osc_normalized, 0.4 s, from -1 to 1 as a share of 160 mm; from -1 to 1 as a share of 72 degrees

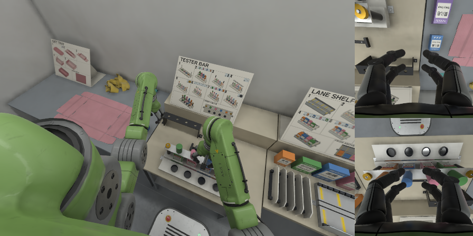R 384 20 209, 0 1 -100, 0 100 1, 36, tips 19 -26 147, 18 26 147, -18 25 146, -18 -26 147. L 508 352 197, 0 0 -100, -1 100 0, 36, tips 19 26 146, 18 -26 146, -18 -26 146, -18 26 147. Base. Camera 101 32 857, 55 24 -80, 40 -92 0

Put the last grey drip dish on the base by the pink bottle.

[0.309, -0.591, 0.002, 0.000, 0.000, 0.000, 0.43, 0.000, 0.000, 0.000, 0.000, 0.000, 0.000, 0.000, 0.000, 0.000, 0.000, 0.000, 0.000, 0.001, -0.002, 0.000, 0.000, 0.000, 0.000, 0.42, 0.000, 0.000, 0.000, 0.000, 0.000, 0.000, 0.000, 0.000, 0.000, 0.000, 0.000, 0.000, 0.000, 0.000, 0.000]
